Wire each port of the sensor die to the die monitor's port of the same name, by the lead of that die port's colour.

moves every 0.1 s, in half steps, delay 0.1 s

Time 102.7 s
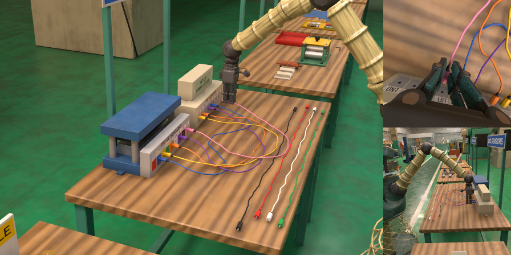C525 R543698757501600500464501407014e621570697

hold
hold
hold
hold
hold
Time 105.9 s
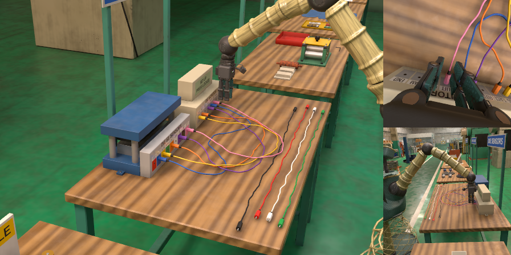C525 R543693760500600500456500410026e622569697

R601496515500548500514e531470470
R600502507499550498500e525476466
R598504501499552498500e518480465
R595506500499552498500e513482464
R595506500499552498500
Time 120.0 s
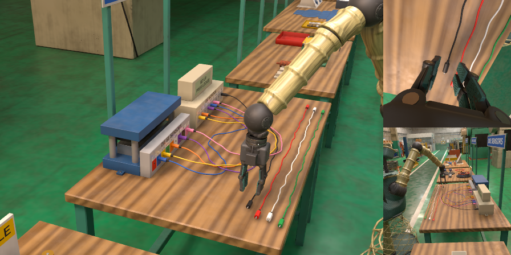C525 R550700573500600500593500462029e632567620

R500558500
R500546500
R500530500
R502514499
hold
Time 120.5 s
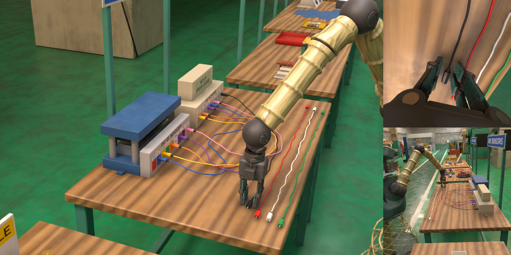C525 R550710573500600500593500463029e628571618

hold
R500500500500500500472
hold
hold
hold
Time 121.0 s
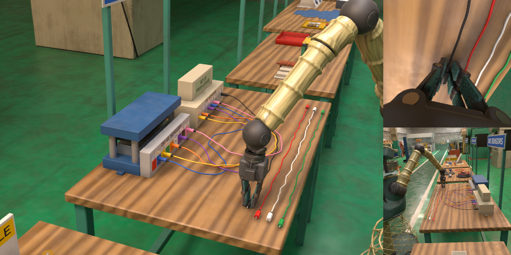C525 R550710573500600500593500463014e627571618

R499486503500502500500
R497464508500506500500
R493442525500512500500
R485430549500524500500
R477444572499534498500
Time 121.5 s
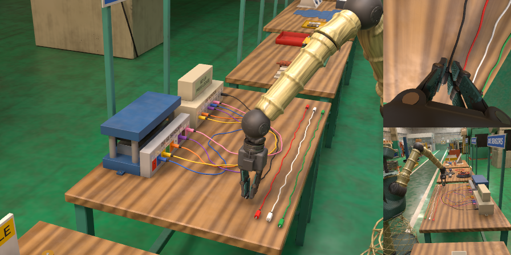C525 R549701577500600500590500456013e630568620

R469470593499544498500e509484527
R463490606500548500500e501492519
R464496608500548500500
R466498607502548499500
R465500609502548499500
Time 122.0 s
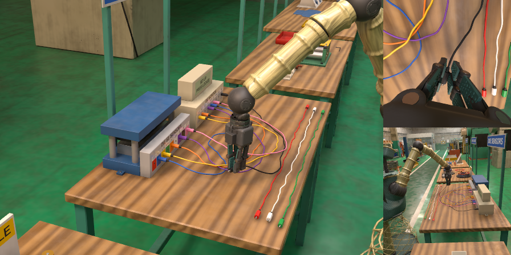C525 R539695603500600499563499423013e632564629

R464500608503550501500
R463498606503548501500
R465498605501548502500
R466498607500548500500
R464498608500548500500e474516515
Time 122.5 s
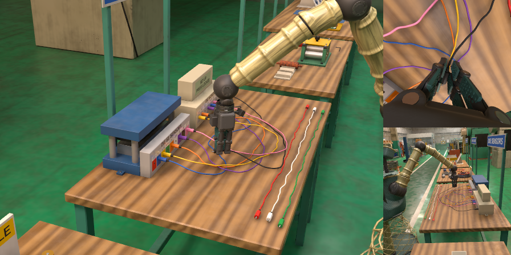C525 R529695633500600499521499402013e627565636

R464498608502548499500e471518514
R463500606503548501500e469520519
R461500606501548502500e466522523
R456510598500542500500e457532526
R446522578502530499500
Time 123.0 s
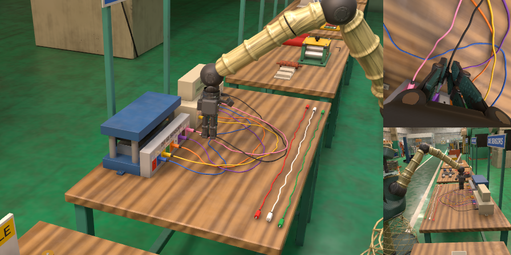C525 R518695663500600499475499403013e618570642

R448530553503518501500
R460526529501508502500
R477514512
R490504502
hold
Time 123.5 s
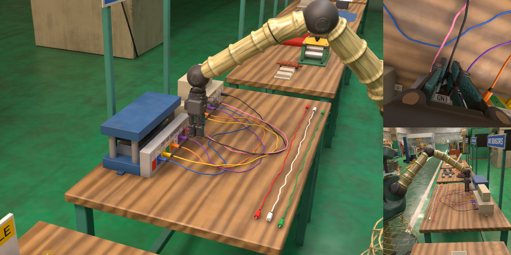C525 R507701674500600500464500407013e607579648

hold
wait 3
R501498497
hold
hold
R502500499
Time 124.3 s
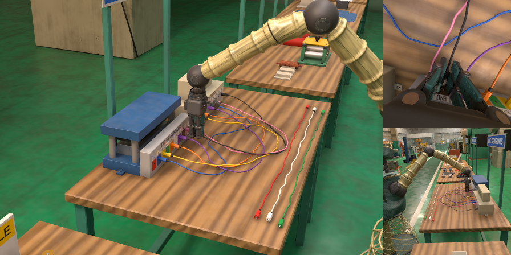C525 R507701674500600500464500407013e607579648

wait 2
R491500499
R482502499
R481504501
R483500505
R485498506
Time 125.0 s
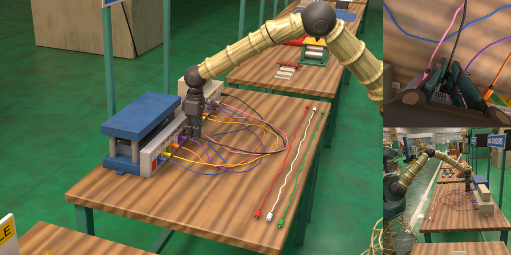C525 R504702674500600500464500407013e604582649

R481498508
R480500508
R480502508
hold
hold
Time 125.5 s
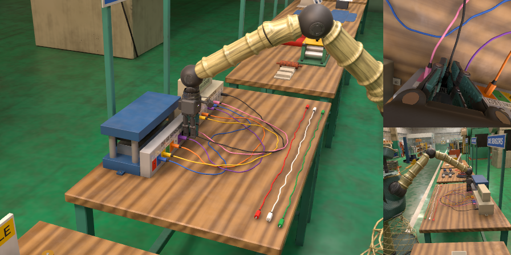C525 R502701675501600500464500407013e602584650

R494502500
R501502497
hold
R504502498
hold
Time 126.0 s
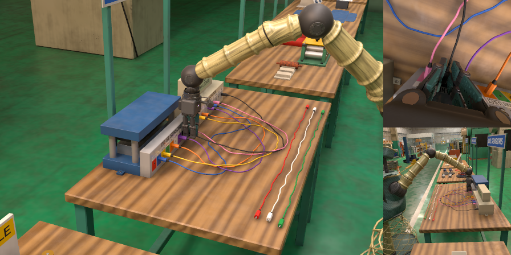C525 R502701675500600500464500407013e603583650

hold
R500498500500500500500
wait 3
R501500497500500500512
hold
hold
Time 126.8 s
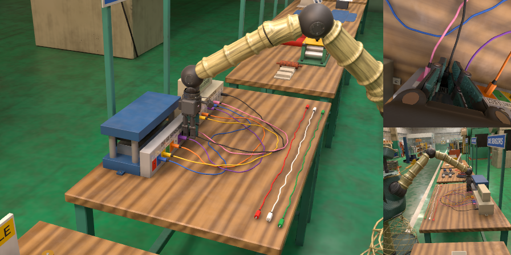C525 R502701675500600500464500407024e603583650

R500498500
R504492498
R511474491500498500500
R524460473500494500500
R536456446500484500500
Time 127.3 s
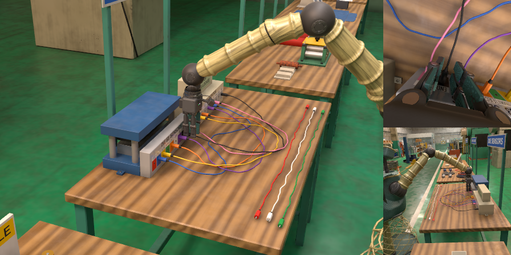C525 R503698673500600500465500406026e605581649

R544462422500472500500
R544478406502464499500
R544492396502460499514
R545500393500460500500
R544500396499460498500e536480466
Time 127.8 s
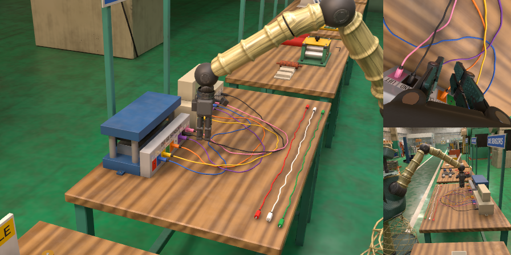C525 R515692650499600501495501400033e617571641

R545502398499460498500e531484466
R544506396499458498500e531486470
R546504395500458500500
R546504395498460501500
R544502396497460499500
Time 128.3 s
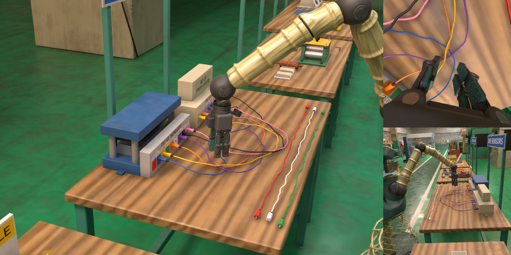C525 R528693621499600501534501406040e626567631

R545506398499460498500
R543506398500460500500
R543504394500460500500
R546504395499458498500e518500469
R545504398499460498500
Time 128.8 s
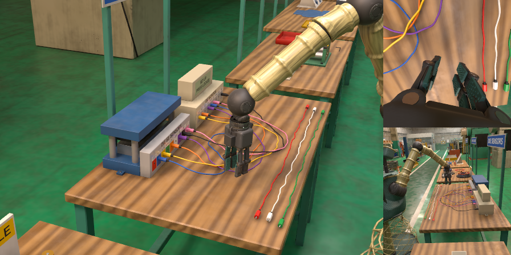C525 R540694592500600501567501426040e633565624

R545504398498460501500
R543504398498460501500
R539504406499464498500
R533504422499470498500
R523504445498478501500
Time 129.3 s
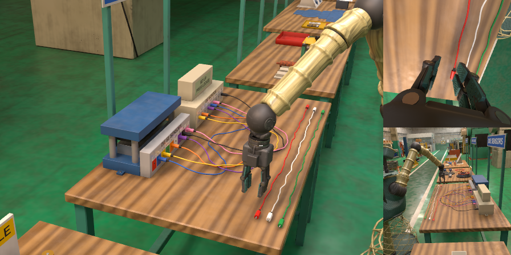C525 R552695565500600501589500455040e636567615

R515500468498486501500
R507500486
R501500497
hold
hold
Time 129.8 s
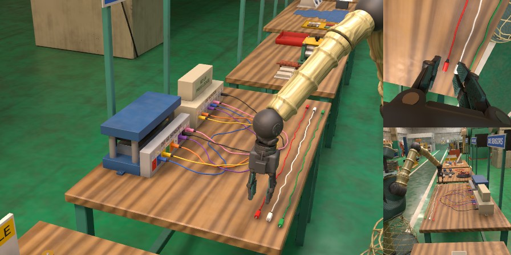C525 R555696559500600500593500463040e637567613

hold
hold
R499500503
hold
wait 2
R502518499500500500488
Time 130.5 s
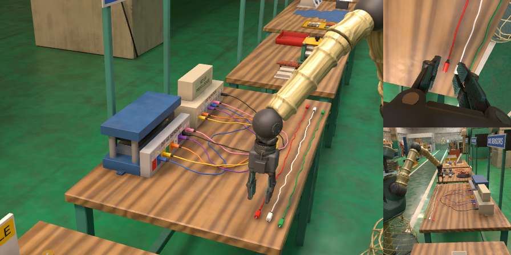C525 R555696559500600500593500463040e637567613

R500536500
R499552498500498500500
R499558498e481524480
R502546499
R502530499
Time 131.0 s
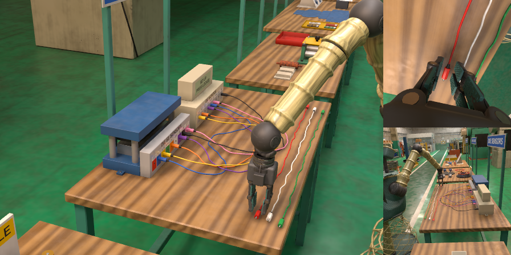C525 R555709559500600500593500464028e632573610

R500514500
hold
hold
R500500500500500500472
hold
hold
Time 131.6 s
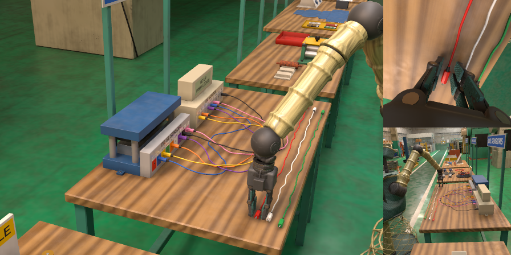C525 R555710559500600500593500464025e631573609

hold
R501496502
R497474503500504500500
R490450508500510500500
R474434521500522500500
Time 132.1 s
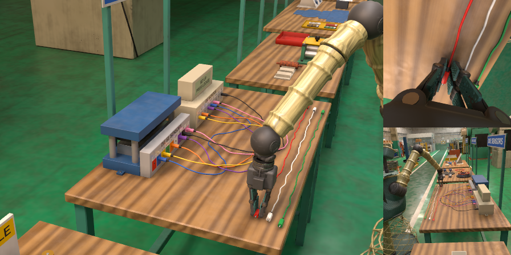C525 R555708559500600500593500463013e632572610

R456432535500534500500
R438454549500546500500
R426480558500552500500
R421496560500554500500
R422500562500556500500
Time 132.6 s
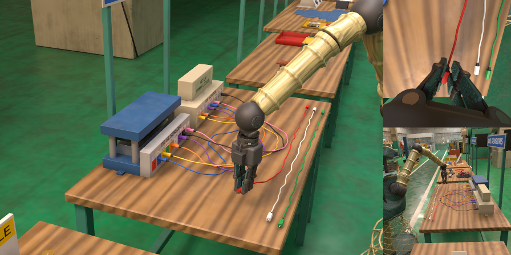C525 R541695570500600500574500433013e632571613

R422500562500556500500
R422500562501556502500
R422500562501556502500e463536494
R424500561500554500500e460538497
R422500562500554500500
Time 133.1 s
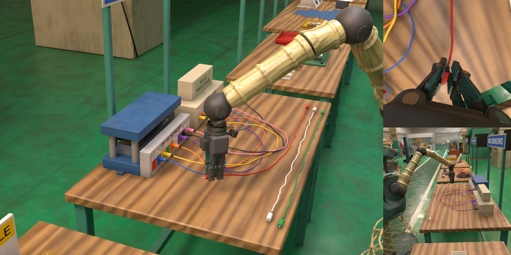C525 R519695587500600500529500404013e621579613

R420500563501556502500
R420502563501556502500
R421504560501552502500
R419516557500540500500
R424528546500528500500
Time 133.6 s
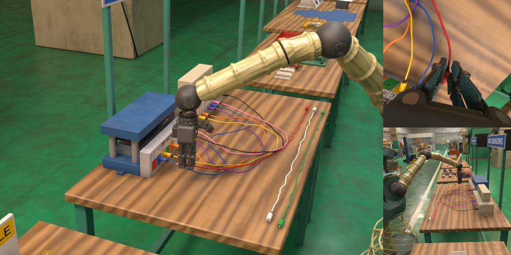C525 R496695604500600500477500403013e607592616

R443530530501514502500
R464522517
R485508506501500502500
hold
hold
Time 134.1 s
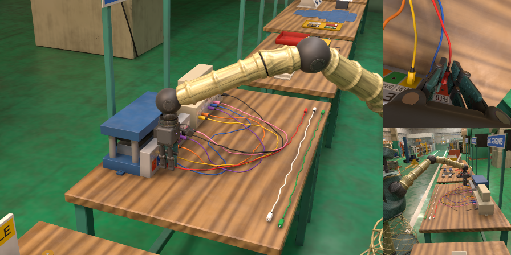C525 R483701612500600500464500407013e596604621

R501498497
R499498498
R493500499
R485500500
R482500503
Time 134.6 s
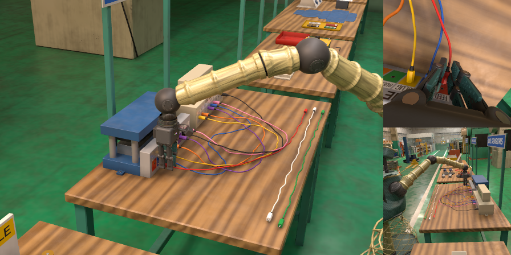C525 R481701612500600500464500407013e596605621

R484500504
R485498506
R483498507
R481498508499500503500
R481500508
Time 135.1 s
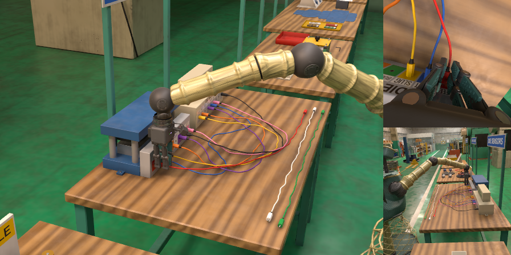C525 R478701613502600500464501407013e592609623

R481500508
R487500505
R496500502
R502500499
R504500498
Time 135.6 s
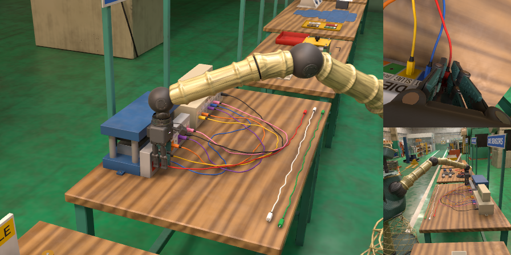C525 R477701613501600500464500407013e592610624

R504498498
hold
hold
R504498498500500500513
hold
hold
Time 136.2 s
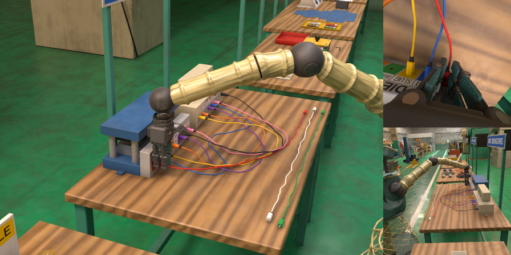C525 R477701613500600500464500407020e593608623

R500500500
R506488500500502500500
R516468498
R541452505500510500500
R571454521502522499500e560424478
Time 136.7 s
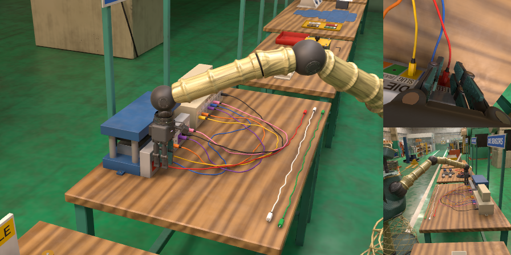C525 R479698613500600500463499407026e594605623

R593466538500530500500e572414475
R603482555499534498500
R600494571501534497514
R595500584501532497500
R594502587501528497500
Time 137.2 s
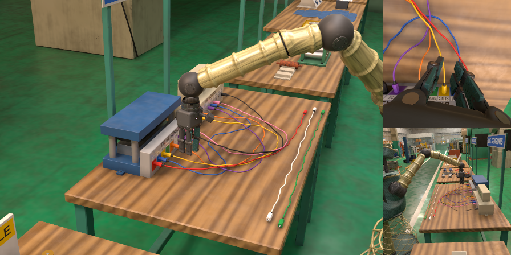C525 R503691625499600500440499420031e613583619

R593502590500526500500
R593504590500526500500e548456511
R590504589501526497500
R590502589501526497500
R592502592501524497500
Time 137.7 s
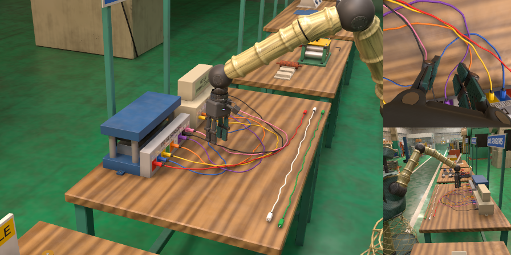C525 R528692650499600499421499438040e627569624

R592504592501524497500
R590504589501526497500
R590504589501526497500
R591502590502526499500e528476521
R591502590502526499500e524478522
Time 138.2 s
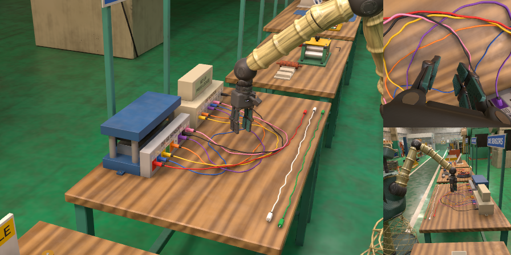C525 R553693675500600499409499459040e637559632

R591504590501526497500e523480530
R592504592501526497500e520482533
R591504590502526499500e519484536
R590502589502524499500e517484536
R591502590501524497500
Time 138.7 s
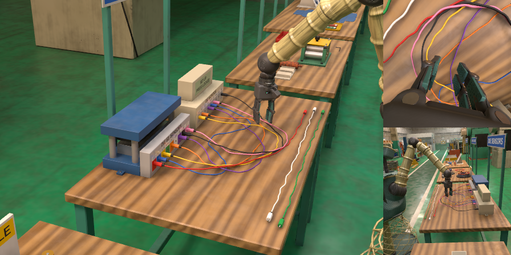C525 R578693700499600500401499483040e644553642

R590502593501526497500
R590504593502526499500
R590504589502526499500
R591502590501526497500e503496544
R592504592501526497500e482508529
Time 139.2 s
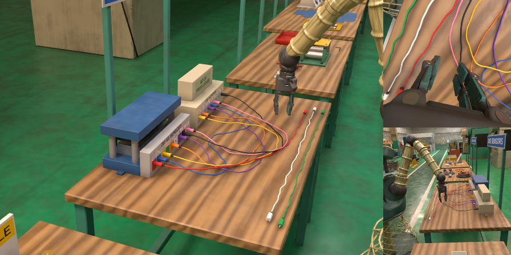C525 R602694725499600499400499507040e649549657

R590504593501524497500e473510530
R585502586503524497500e464514528
R583502581504524498500e469514534
R568502567502518499500e484508539
R548500549501512497500e483510528
